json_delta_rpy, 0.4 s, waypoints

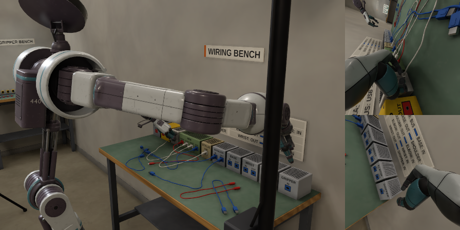R 761 -582 205, 22 -33 -92, 83 56 -1, 14, tips 22 34 153, 23 82 155, 9 54 93. L 783 269 40, 61 -7 -79, 5 100 -4, 2, tips 25 -42 133, 27 -73 135, 9 -56 78. Base. Camera -370 -1276 739, 58 77 -27, 80 -60 -2

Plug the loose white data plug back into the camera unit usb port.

{"right": {"position": {"x": 1.1, "y": -0.4, "z": -0.8}, "thumb": {"thumb_x": 0.5, "thumb_y": -0.3, "thumb_z": -0.2}, "index": {"index_x": -0.1, "index_y": 0.2, "index_z": 0.0}, "middle": {"middle_x": 0.0, "middle_y": -0.1, "middle_z": 0.0}}, "left": {"position": {"x": 12.6, "y": -0.8, "z": 0.6}, "rotation": {"roll": 0.0, "pitch": -3.0, "yaw": -1.7}, "grip": 0.00, "thumb": {"thumb_x": 2.8, "thumb_y": -23.0, "thumb_z": -12.1}, "index": {"index_x": 4.3, "index_y": 21.0, "index_z": -13.1}, "middle": {"middle_x": 0.0, "middle_y": 0.0, "middle_z": -0.1}}, "base": {"forward": 0.2, "left": 0.0, "turn_left": 0.0}}
